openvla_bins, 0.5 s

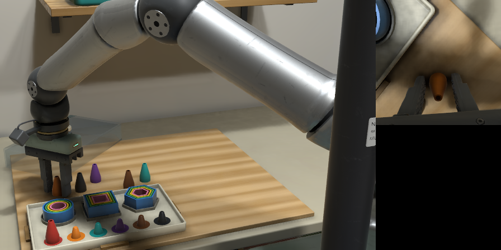R -272 131 1125, 0 94 35, -91 -15 40, 35. Base. Camera 537, 0 -94 -35

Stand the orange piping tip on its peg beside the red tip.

129 121 123 128 128 128 43 128 128 128
